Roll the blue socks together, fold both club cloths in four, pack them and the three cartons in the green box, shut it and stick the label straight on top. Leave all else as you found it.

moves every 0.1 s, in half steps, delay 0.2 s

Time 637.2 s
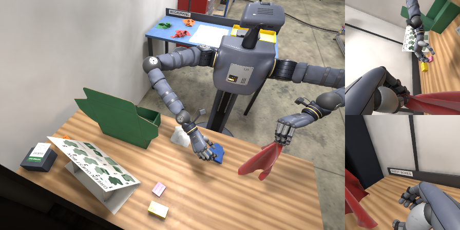C550 R556687354577562489497486401035t515522624i521572625m504572625r487572622l473575609e478627442 L613647346476579444597525493000t514458624i522449626m504453626r487453621l472451609e720617401

R506516504500492494500 L502500499473512496500
R505512503500492494500 L501500502478510497500
R505510503501494496500 L503500501485506499500
L500500500491504499500
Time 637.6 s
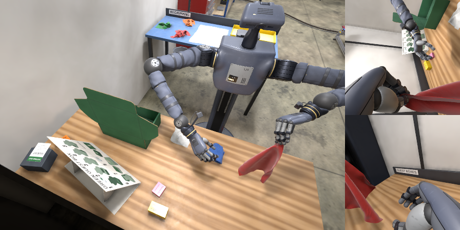C550 R557690355581558494503486401035t515522624i521572625m504572625r487572622l473575609e479628439 L613647346473568432596519480000t514458624i522449626m504452626r487453621l472451609e722619403

hold
hold
L501500502
hold
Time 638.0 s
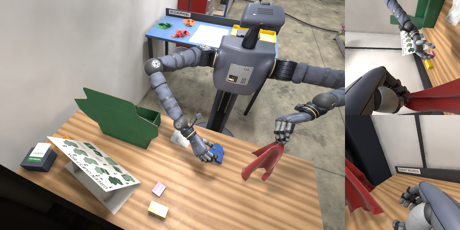C550 R558691355582557495504486401035t515522624i521572625m504572625r487572622l473575609e480628438 L613647346472566430596517478000t514458624i522449626m504452626r487453621l472451609e722620403

hold
L500500500
R502500499
hold
